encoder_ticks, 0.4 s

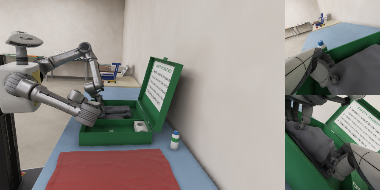R joints 64 41 -90 139 8 -104 101, 518 -55 48, 30 -6 -95, 95 10 30, 18, tips 16 33 134, 25 68 135, 6 68 135, -11 69 132. L joints 117 32 -128 108 -98 71 2, 563 157 51, 34 -6 -94, -17 -99 0, 25, tips 15 -28 134, 25 -69 135, 7 -69 135, -11 -70 132. Torso joints 625. Base. Camera 379 -1253 557, 35 90 -26, 94 -34 8
2775,2511,1022,3627,2138,859,3200,18,16,33,134,25,68,135,6,68,135,-11,69,132,3378,2412,595,3282,938,2861,2070,25,15,-28,134,25,-69,135,7,-69,135,-11,-70,132,625,0,0,2048

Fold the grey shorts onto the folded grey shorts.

2774,2516,1024,3630,2138,861,3199,27,14,28,134,25,73,135,6,74,135,-11,74,132,3378,2409,597,3281,941,2863,2069,37,14,-20,134,25,-75,135,7,-75,135,-11,-76,132,625,0,0,2048
